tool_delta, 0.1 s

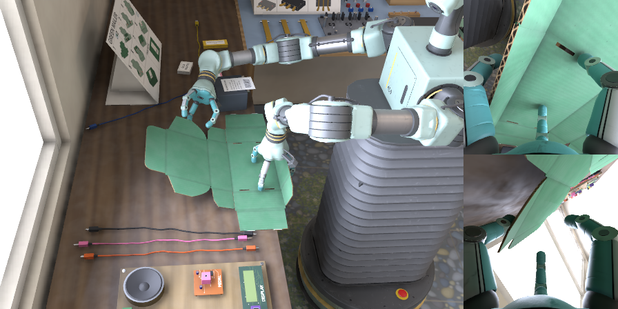R -90 998 1201, -22 36 -91, 43 -80 -42, 81, tips 0 -49 146, 42 24 146, -41 24 147. L 154 1077 1051, -3 100 -1, -42 -2 -91, 123, tips 0 68 147, 58 -34 147, -64 -33 146. Base. Camera 1892, 2 69 72, 100 -3 0

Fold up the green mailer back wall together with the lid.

R514535477489509463499t500502500i500499500m500500500 L502501512502503501495t500499501i498501500m505501501 B500500500
